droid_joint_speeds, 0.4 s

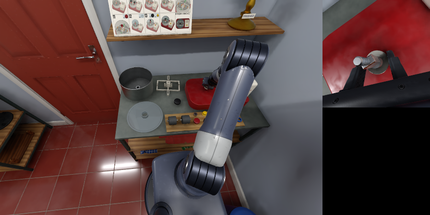R joints 27 53 80 17 16 157, 620 -262 120, 51 -17 -84, -33 -95 -1, 42. Torso joints 539. Base. Camera 13 145 773, 57 -6 -82, -11 -99 0

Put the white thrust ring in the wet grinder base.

[0.00, 0.05, 0.00, 0.06, -0.05, -0.06, 0.72, 0.000, 0.000, 0.000, 0.000]
